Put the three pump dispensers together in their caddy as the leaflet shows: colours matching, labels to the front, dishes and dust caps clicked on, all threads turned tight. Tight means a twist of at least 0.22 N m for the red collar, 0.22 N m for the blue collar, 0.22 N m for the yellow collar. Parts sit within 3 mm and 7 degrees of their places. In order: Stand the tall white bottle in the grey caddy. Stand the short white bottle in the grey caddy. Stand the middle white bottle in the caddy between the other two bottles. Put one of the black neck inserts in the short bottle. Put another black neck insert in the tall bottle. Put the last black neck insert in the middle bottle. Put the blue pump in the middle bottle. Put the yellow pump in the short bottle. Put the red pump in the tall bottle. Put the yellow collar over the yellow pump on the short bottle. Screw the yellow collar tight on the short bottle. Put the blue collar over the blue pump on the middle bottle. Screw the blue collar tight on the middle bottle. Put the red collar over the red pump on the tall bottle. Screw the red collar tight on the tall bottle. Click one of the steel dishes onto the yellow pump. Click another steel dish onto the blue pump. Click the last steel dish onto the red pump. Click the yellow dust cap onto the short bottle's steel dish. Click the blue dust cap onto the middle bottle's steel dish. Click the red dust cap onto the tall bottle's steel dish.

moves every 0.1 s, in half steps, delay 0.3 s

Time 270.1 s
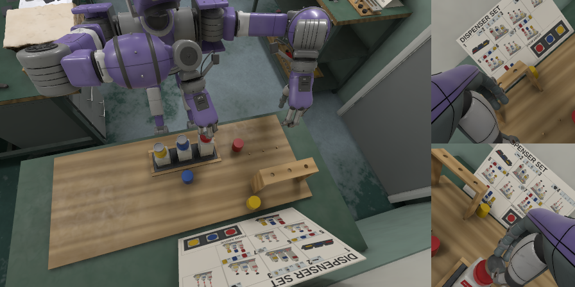C565 R498643327500600500543500410015t515532625i524560626m507562625r490540566e414594332 L559635337500600500491500600050t515486624i524421625m506421626r490459566e579621424

Ri500501500m500500501r500500501
Rt501510497i499494498m500496498r500500498
Rt500501500i500499500m500499500r500500499
Rt500504499i500499500m500499500
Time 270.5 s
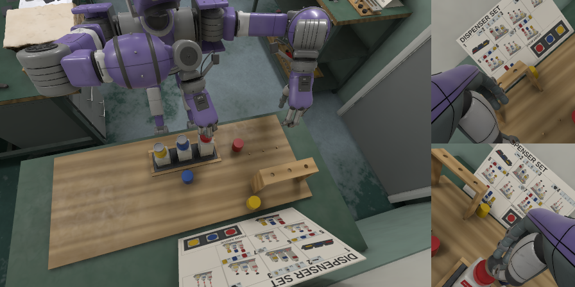C565 R498643327500600500543500410009t515535624i524558626m506559625r490540567e414594332 L559635337500600500491500600050t515486624i524421625m506421626r490459566e579621424

Rt499496501i500503501m500501501r500500501
R500502500
hold
R500504500
R500506500
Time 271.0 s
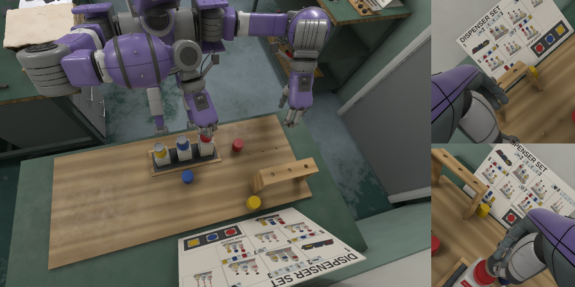C565 R498643327500600500543500409003t516539623i523556625m506558625r490540565e414594332 L559635337500600500491500600050t515486624i524421625m506421626r490459566e579621424

R500512500
R498522499i501500500
R498530499
R498532499
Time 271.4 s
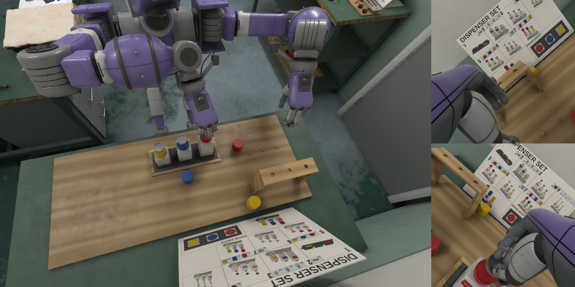C565 R498643327500600500543500409007t515536624i523558625m506558625r490540566e414594331 L559635337500600500491500600050t515486624i524421625m506421626r490459566e579621424

R499532498m500501501
Rt500502500i500499500
R498526499t500507498i499497499m500498500r500500498
R498506499t501512496i499495498m500496498r500500497
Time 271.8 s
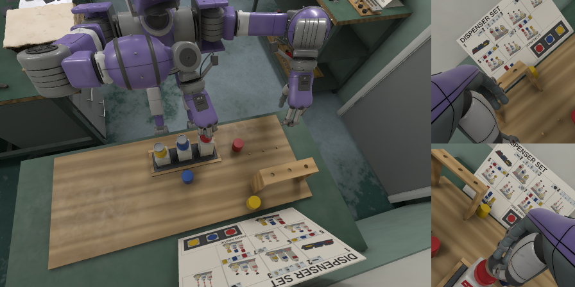C565 R498644327501600499543499409007t515535624i524557625m506557624r490540566e413595331 L558635338500600500491500600050t515486624i524421625m506421626r490459566e579621425

R498494499t501513496i499494498r500500497
R501492498t501509497r500500497
Rt499492503i501504502m500504503r500500502
Rr500500504
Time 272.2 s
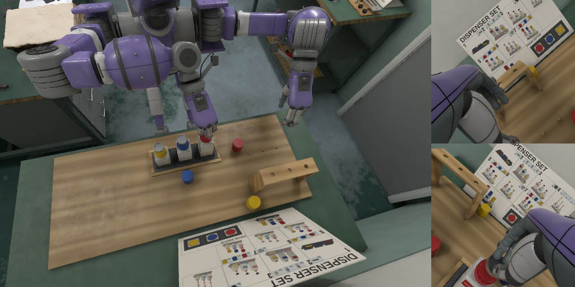C565 R498644327500600501543500410001t515539623i523555624m506556624r490540564e413595331 L559635338500600500491500600050t515486624i524421625m506421626r490459566e579621425

Rm500503502
Rt500497501r500500501
hold
hold
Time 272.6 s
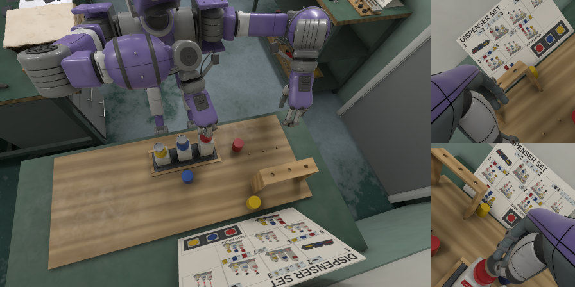C565 R498643327500600500543500409003t515539624i524556625m506557625r490540565e414594331 L559635337500600500491500600050t515486624i524421625m506421626r490459566e579621424

hold
R479488492t500499500i500502500m500502500 L492502477501492498500t500501500i500498500m500498500
R454476485t500493500i500508500m500507500 L485504452501484496500
R428466475t500488500i500513500m500512500 L476510424502476494500i500499500
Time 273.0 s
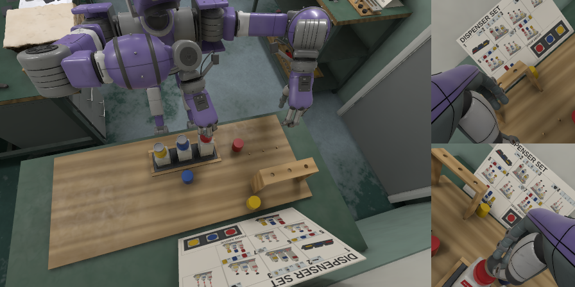C565 R498643327500600500543500409007t515535625i524557626m506558625r490540566e414594331 L559635337500600500491500600050t515486624i524421625m506421626r490459566e579621424

R413462470t500484500i500516500m500516500 L472516409502470492500t500501500
R403464468t500485500i500515500m500515500e398498514 L467520399502466492500
R397472466 L466522396503464490500
R397480466 L468526397501464490500e449482389
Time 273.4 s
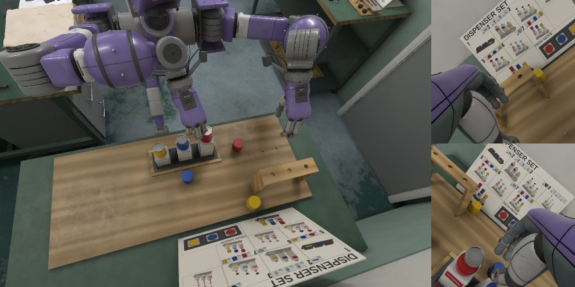C565 R488638323500600500543500410026t515527625i524567626m506567625r490540566e405594331 L556636327503600501479500598053t515487624i524419625m506419626r490459566e578620415

R398488464 L469530399503464490500
R396494464 L471534400502464492500
R394498463e404530537 L471538400504462493500
R395500465 L472542402505462491500
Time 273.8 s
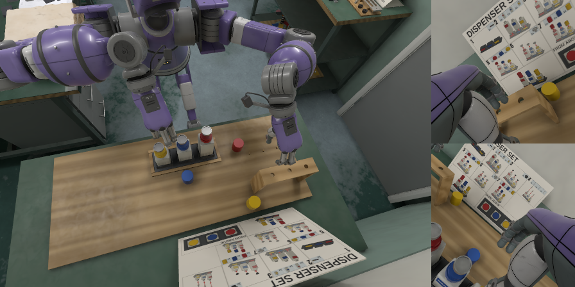C565 R467632316500600500543500410050t515515625i524579626m506579625r490540566e384596335 L549641306508600505455499589053t515487624i524419625m506419626r490459566e570617391

R394502465 L472548404505462491500
R395506465 L476564418503466490500
R394506463 L482580434502470492500
R396506464 L492590462502476494500
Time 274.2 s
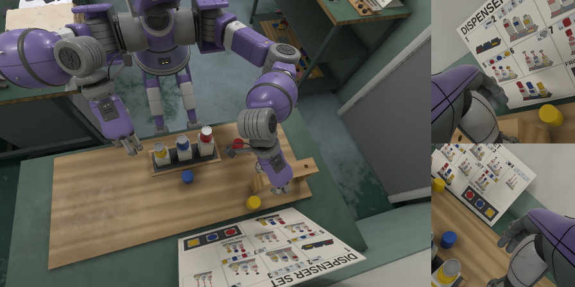C565 R445632309500600500543500410050t515514625i524580626m506580625r490540566e364602342 L543649286510599512433498574053t515487624i524419625m506419626r490459566e553616370

R398508464 L500592487501482496500
R401506467e454526549 L506580502501488498500
R409508469e462522545 L505556506
R428506477498500499500 L503530505
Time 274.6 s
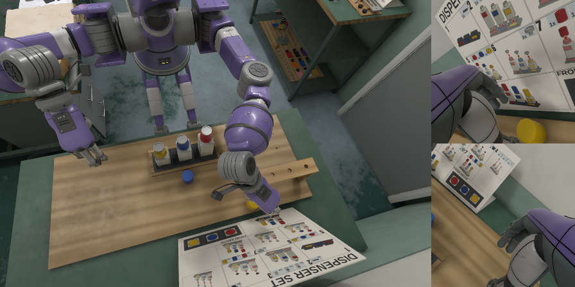C565 R426633303500600500543500410050t515514625i524580626m506580625r490540566e350611351 L540663275512598516421499561053t515487624i524419625m506419626r490459566e533622356

R447504482
R474500490
hold
hold
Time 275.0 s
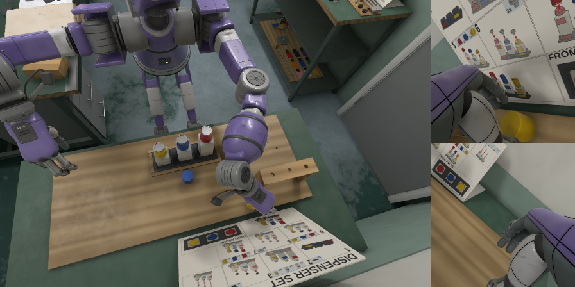C565 R408635297500600500543500410050t515514625i524580626m506580625r490540566e342616360 L541675276512598517418500557053t515487624i524419625m506419626r490459566e533628356

hold
hold
L501512502t500499500m500501500
L503524503i500501500
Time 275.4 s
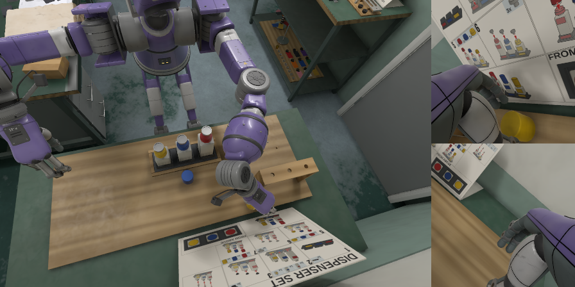C565 R404635295500600500543500410050t515514625i524580626m506580625r490540566e341617362 L541675276512598517418500557053t515487624i524419625m506419626r490459566e533629356

L505532506500502500500
L503530505e511508505
L503524505
L501514502
R500500500
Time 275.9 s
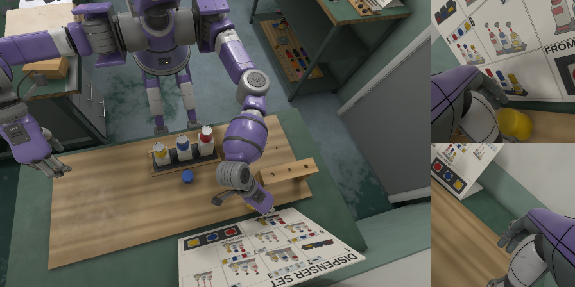C565 R404635295500600500543500410050t515514625i524580626m506580625r490540566e342617362 L541679276512598517418500557052t515487624i524420625m506420626r490459566e534631356

hold
hold
Lt500495500i500505500m500506500
hold
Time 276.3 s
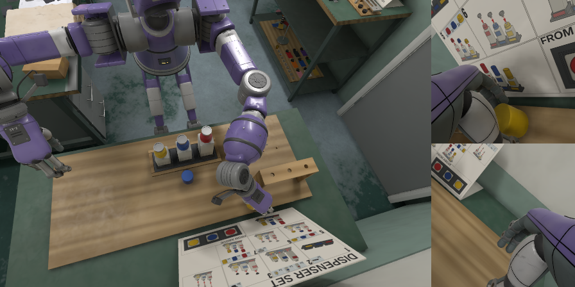C565 R404635295500600500543500410050t515514625i524580626m506580625r490540566e342617362 L542683277512598517418500557052t515487624i524420625m506420626r490459566e535631357

Lt500495500i500505500m500506500
Lt500496500i500505500m500506500
Lt500496500i500505500m500506500
Lt500501500i500505500m500501499
Lt500499500i500501500m500502499
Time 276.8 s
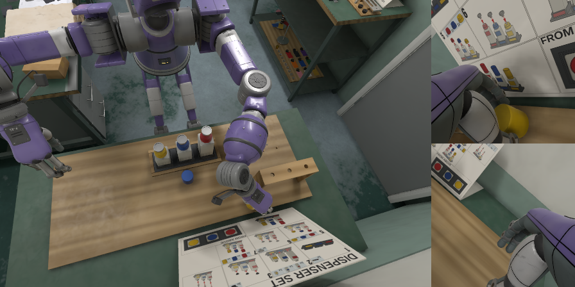C565 R404635295500600500543500410050t515514625i524580626m506580625r490540566e342617362 L542683277512598517418500557042t515482624i524425625m506426626r490459566e535631357

Lt501485497i499505499m500507497r500500498
Lt502472493i499510497m500513496r500500497
Lt503465489i498516496m500517494r500500497
L498490499r500500497
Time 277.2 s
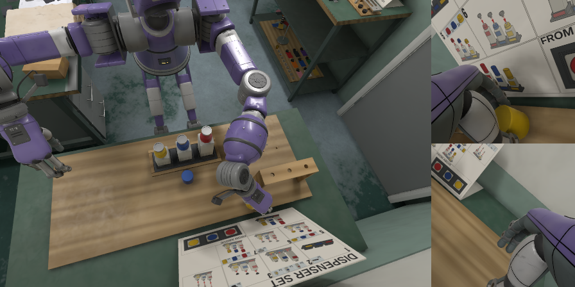C565 R404635295500600500543500410050t515514625i524580626m506580625r490540566e342617362 L542683277512598517418500557038t515482625i524429626m506429625r490459566e535631357

L494472498t503466489i498517496m499518494r500500497
L474456495r500500497
L444448492500502500500i498516495r500500497
L420448502500512500500
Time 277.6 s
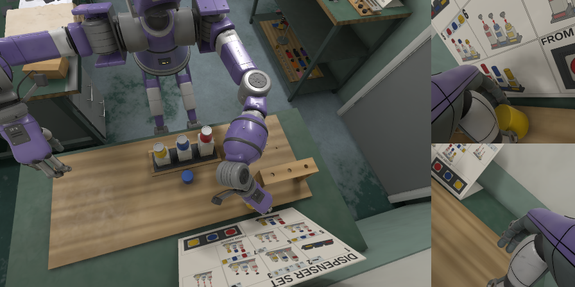C565 R404635295500600500543500410050t515514625i524580626m506580625r490540566e342617362 L541681277512598517418500557035t515479624i524430625m506429625r490459562e535631357

L411450526501528498500t502473492i499512496m500514495r500499497
L409448547500538500500i499511497e537472517
L409448555500542500500t502470491i499513497m500515495r500499498e534468518
L405446554502542501500t502467489i498515496m500516494r500499499
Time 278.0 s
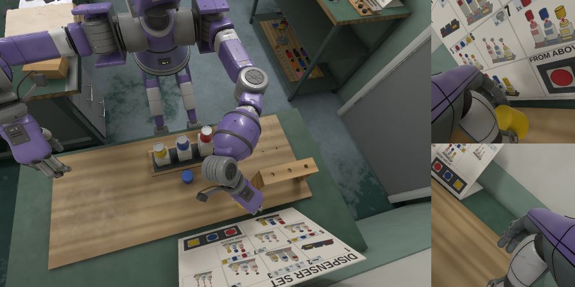C565 R404635295500600500543500410050t515514625i524580626m506580625r490540566e342617362 L529671277513598516422500562034t515479624i523430625m505430625r490459559e532627355

L403448555502544501500t503465488i498516495m500517493
L405448554502544501500r499499499
L407450554502542501500
L403452555502542501500
